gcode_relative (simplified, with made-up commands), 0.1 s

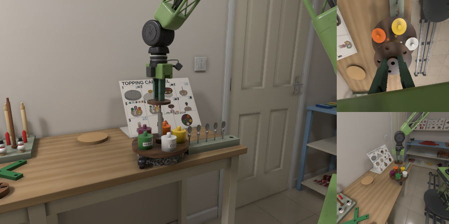R 730 55 220, 0 0 -100, -97 23 0, 24. Base. Camera 154 669 376, 64 -74 -23, -76 -65 0

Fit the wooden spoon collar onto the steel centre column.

G91 G1 X-0.9 Y0.2 Z-2.9 A0.0 B0.0 C0.0 S0.2
